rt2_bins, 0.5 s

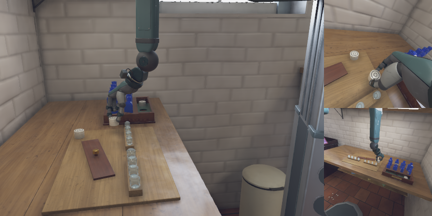R 567 24 863, 5 32 -95, 89 -44 -10, 16, tips 15 25 125, 16 69 126, 6 44 67. Camera 145 840 1159, 28 -92 -28, -96 -29 0

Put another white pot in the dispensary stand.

0 126 83 191 130 132 102 251 128 128 128 128 128 128 128 128 128
